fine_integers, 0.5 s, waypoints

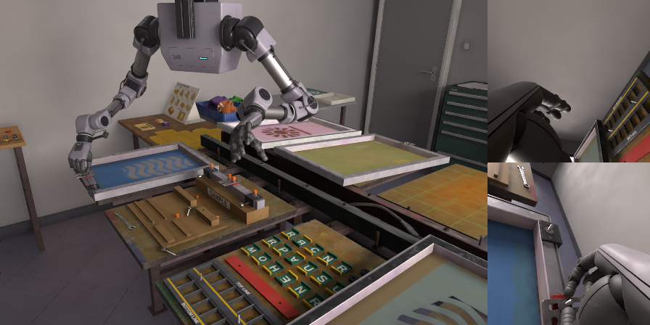R 322 -394 37, 0 1 -100, 93 37 0, 4, tips 15 33 108, 22 60 110, 5 43 71, -11 40 63, -27 38 58. L 427 413 282, 42 53 -74, -90 36 -26, 96, tips 15 12 123, 26 -105 124, 5 -106 125, -16 -106 122, -40 -102 103. Base. Camera 1361 842 668, -84 -40 -36, -43 90 0
32193,-39378,3745,-17562,-25978,-112,363,1491,3302,10795,2202,5982,10997,500,4347,7136,-1135,3997,6324,-2713,3784,5751,42691,41331,28203,-14440,19322,2357,9600,1503,1199,12309,2592,-10544,12443,500,-10620,12530,-1612,-10634,12168,-3972,-10203,10318,0,0,0

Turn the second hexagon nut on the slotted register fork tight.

32182,-39383,3692,-18758,-25140,-83,0,1523,3599,10794,2145,5361,10950,500,4362,7352,-1141,4018,6649,-2719,3790,5885,42686,41333,28198,-14442,19322,2357,9600,1500,1195,12309,2592,-10540,12444,500,-10617,12531,-1612,-10633,12168,-3972,-10201,10319,1,8,0
